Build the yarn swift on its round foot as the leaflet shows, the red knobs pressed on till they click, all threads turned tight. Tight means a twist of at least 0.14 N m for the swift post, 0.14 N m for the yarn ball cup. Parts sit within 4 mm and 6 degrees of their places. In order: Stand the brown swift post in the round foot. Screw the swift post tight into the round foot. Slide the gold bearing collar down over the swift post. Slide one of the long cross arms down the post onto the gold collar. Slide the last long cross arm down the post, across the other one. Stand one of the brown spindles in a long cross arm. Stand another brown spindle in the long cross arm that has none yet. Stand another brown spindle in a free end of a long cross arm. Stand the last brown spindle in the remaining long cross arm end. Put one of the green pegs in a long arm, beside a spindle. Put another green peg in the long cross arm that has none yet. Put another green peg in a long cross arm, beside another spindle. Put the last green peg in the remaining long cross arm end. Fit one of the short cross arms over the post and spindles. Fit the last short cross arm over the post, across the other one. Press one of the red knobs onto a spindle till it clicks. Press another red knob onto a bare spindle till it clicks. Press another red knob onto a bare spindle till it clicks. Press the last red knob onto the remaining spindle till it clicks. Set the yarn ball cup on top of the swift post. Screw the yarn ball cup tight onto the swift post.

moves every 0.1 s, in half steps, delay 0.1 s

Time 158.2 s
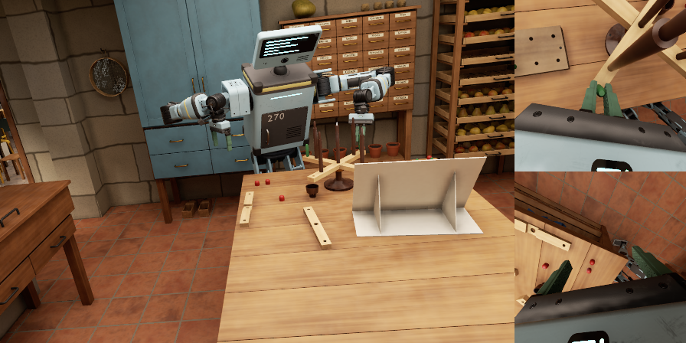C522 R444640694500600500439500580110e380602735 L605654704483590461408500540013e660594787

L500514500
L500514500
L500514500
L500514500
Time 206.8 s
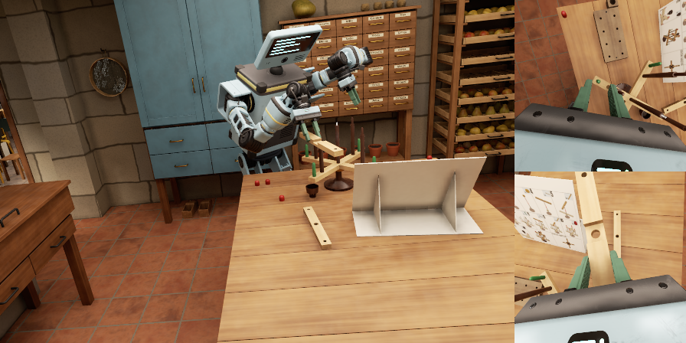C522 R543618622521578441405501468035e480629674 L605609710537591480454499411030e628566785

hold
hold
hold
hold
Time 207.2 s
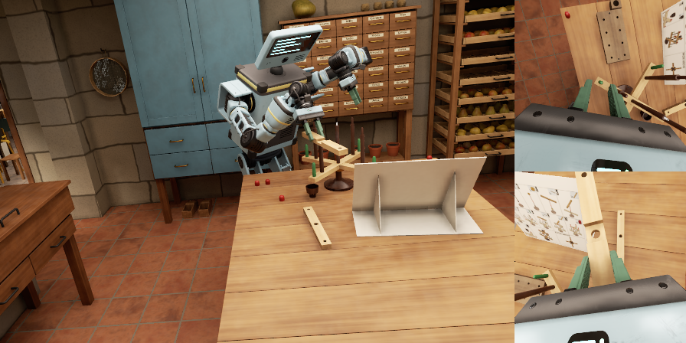C522 R545619622521578441406501467035e481629674 L606609711537591480455499411030e628566787

hold
R516478509493490500500e491482491 L520508502
R532456520488476499500e483462483 L544516504
R547434534482464497500e479446478 L566524508
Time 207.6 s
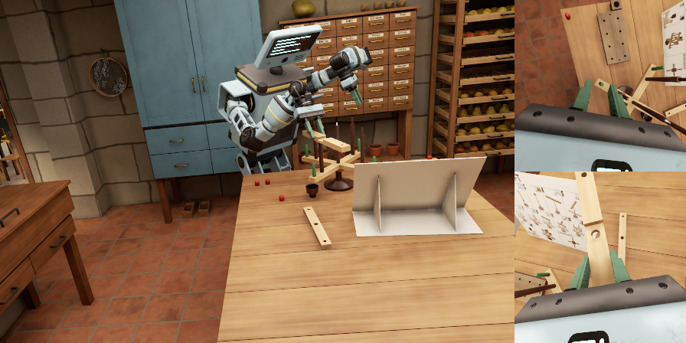C522 R547615624525576440408500462035e480627674 L609610711537591480455499411030e629567787

R559430547481458496500e487450483 L579528510
R556448572485464494500e494466491 L570524508
R549476597492474494500e502484497 L553516506
R539500614500482497500e513494502 L527510504
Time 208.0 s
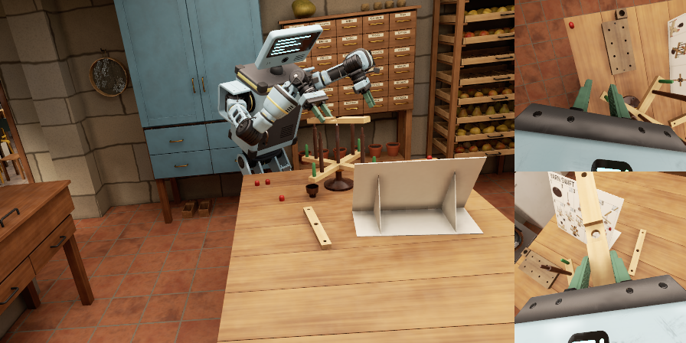C522 R559603637543567440421496439035e478617670 L624615713537591480455499411030e634571794

R531512621506488502500e514476498
R526518622509492504500e509452494 L500500500
R520526620513494507500e511442495
R520526620514494508500e516434499
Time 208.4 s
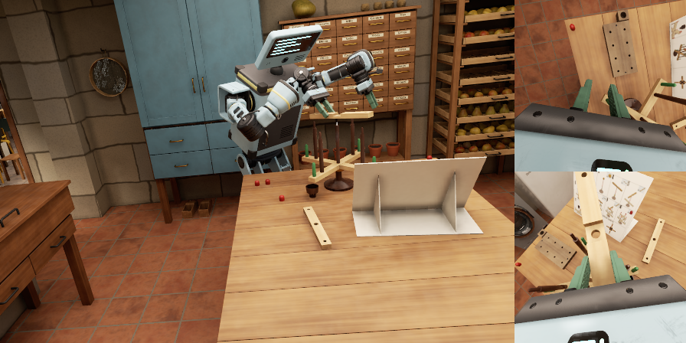C522 R565606663547571447427498432035e480612670 L626616713537591480455499411030e635573796

R518528616513494509500e522430504
R514520594510496507500e521436505
R509514566509496504500e515450506
R504508535e509474504
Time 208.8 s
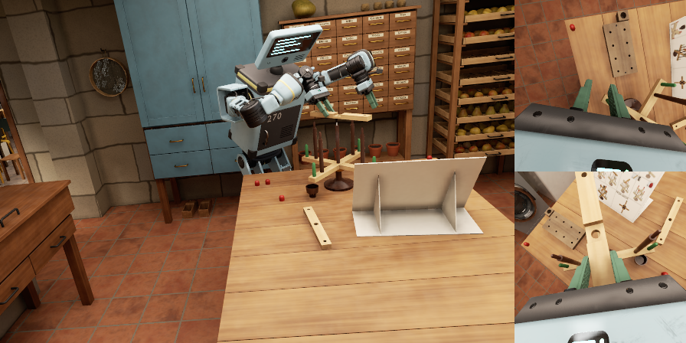C522 R569612685544578455429499429035e484598670 L626616713537591480455499411030e635573796

Re503488502
hold
R501498498
hold
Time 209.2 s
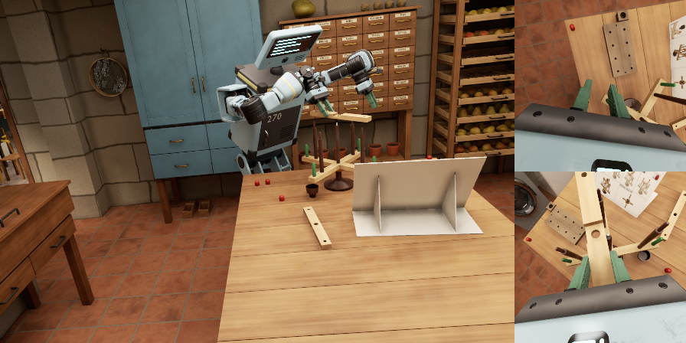C522 R569612688544579457430500429035e485594671 L626616713537591480455499411030e635573796

R500500500
R500500500
R502500501
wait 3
R487506483
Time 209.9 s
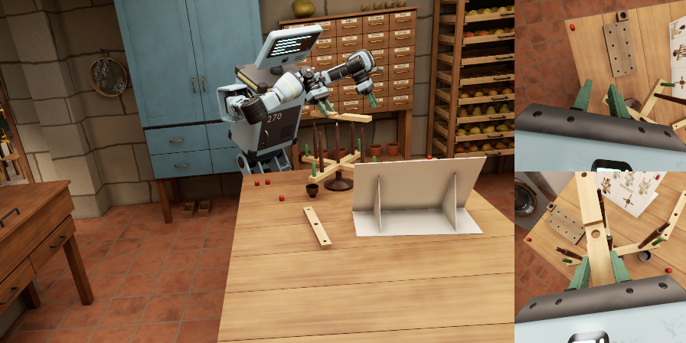C522 R569613688544579457430500429035e485594671 L626616713537591480455499411030e635573796

R475512470
R477518474
R489522487
R498524496
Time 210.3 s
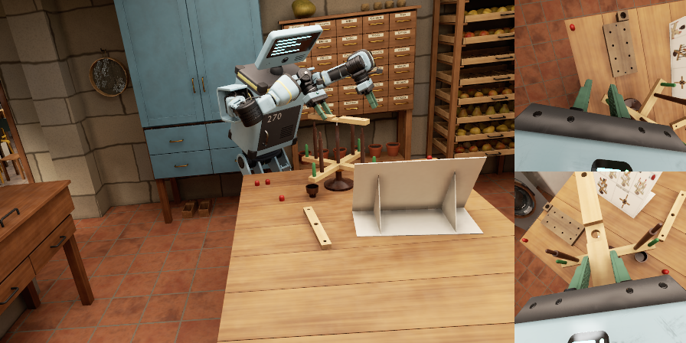C522 R565615684544579457430501428035e480597669 L626616713537591480455499411030e635573796

R500524500499500502500
R500526500
R500528500
R499528502
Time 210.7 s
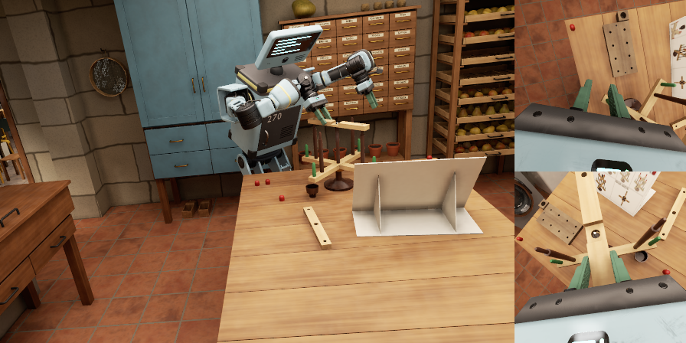C522 R565621683544579457430500429035e479600669 L626616713537591480455499411030e635573796

R500526500
R500516500
hold
hold
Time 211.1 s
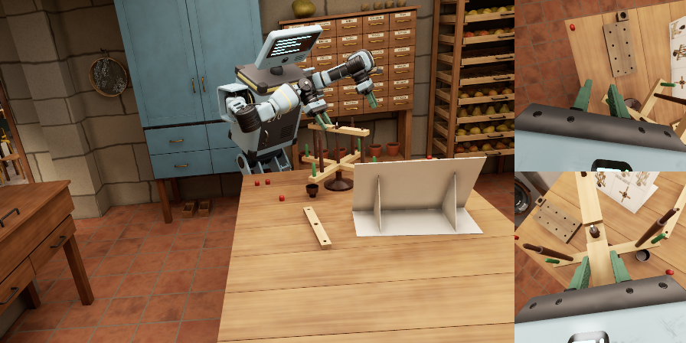C522 R565626683544579457430500429035e478603668 L626616713537591480455499411030e635573796

R500500500
hold
R500500500500500500517
hold
hold
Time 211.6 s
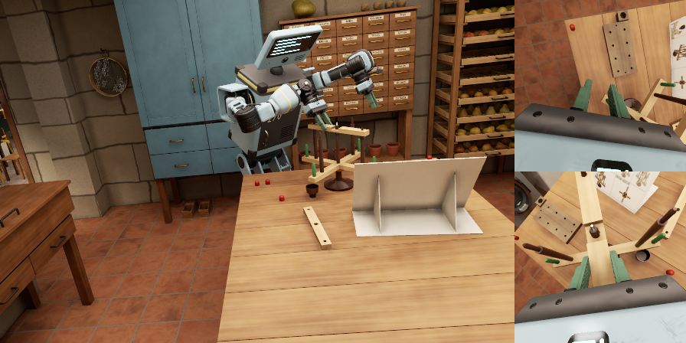C522 R565626683544579457430500429039e478603668 L626616713537591480455499411030e635573796

hold
R500498500
R494478505
R487454508500502500505
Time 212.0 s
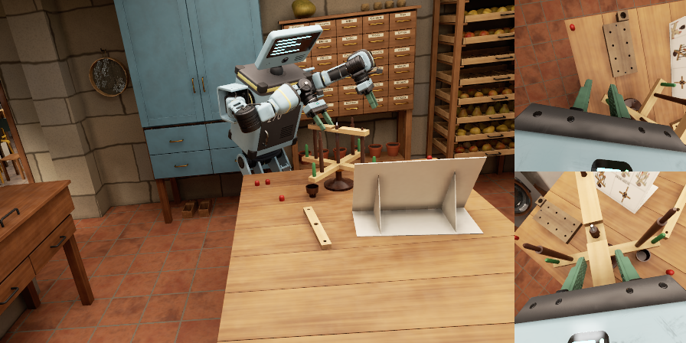C522 R565625684544579457430500429052e478603668 L626616713537591480455499411030e635573796

R479438495504506498500
R472436470507512497504
R464448433508520496500
R461470406509526494500
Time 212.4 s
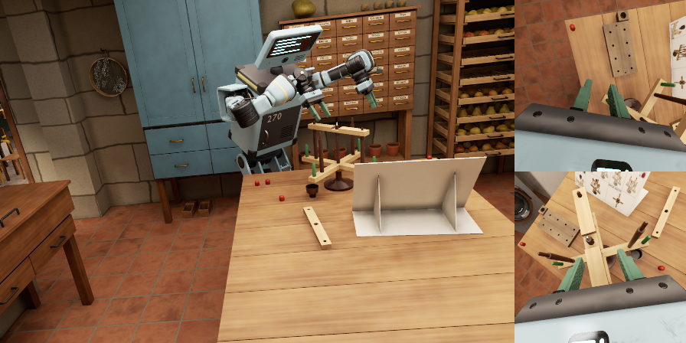C522 R560612680542579456425503433060e476597668 L626616713537591480455499411030e635573796

R463492387510528493500
R466510382511526495500
R468526383507524497500
R470538387506522499500
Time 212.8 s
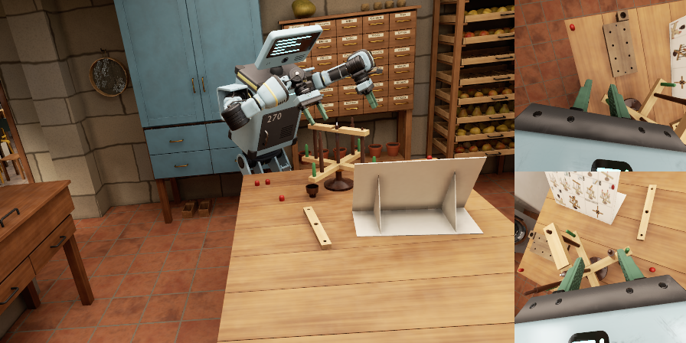C522 R552612655536581455414511450060e465598666 L626616713537591480455499411030e635573796

R470548390504522501500
R468556393503520500500
R469566399500520500500
R467572405499518502500
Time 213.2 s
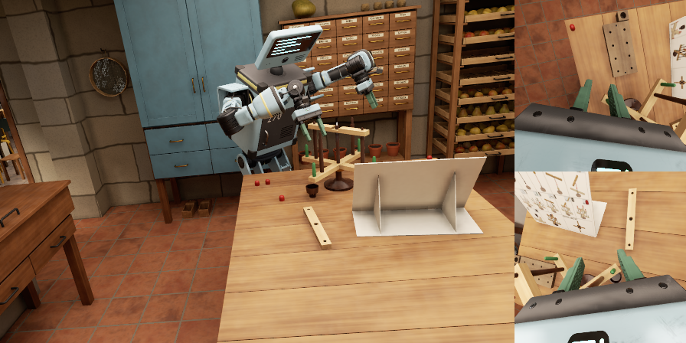C522 R546623631529583452407512465060e459603666 L626616713537591480455499411030e635573796

R468580411500518503500
R467586415498516503500e496526502
R470592425497514505500e497528505
R467598432494514505500e505532503
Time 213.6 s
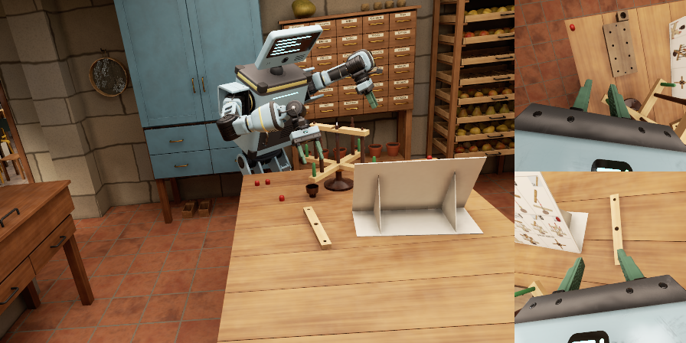C522 R539640612521583449403510477060e457609667 L626616713537591480455499411030e635573796

R471606440493512507500
R474608447493510507500 L500500500
R480608456490508507500
R482602463488506506500
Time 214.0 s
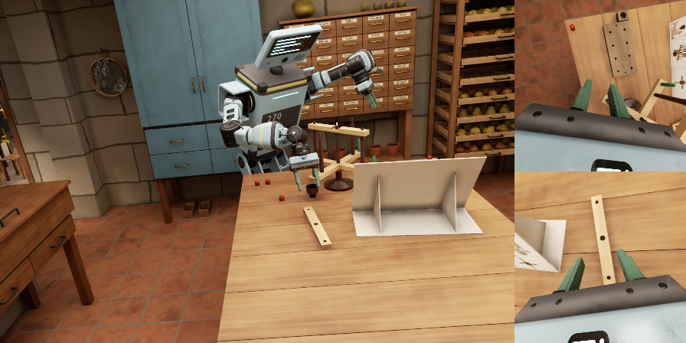C522 R532663599511582444401504486060e459617668 L626616713537591480455499411030e635573796

R489584475491504506500
R493560483494502505500
R497532493496500502500
R498510499
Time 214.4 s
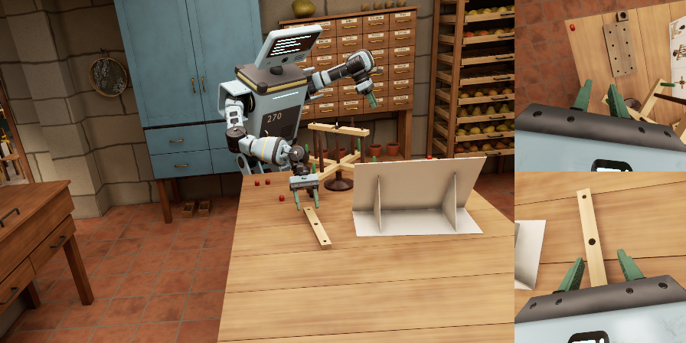C522 R530680593506579439401499489060e463624670 L626616713537591480455499411030e635573796

hold
hold
R512514504500500497500
R521526508499500494500
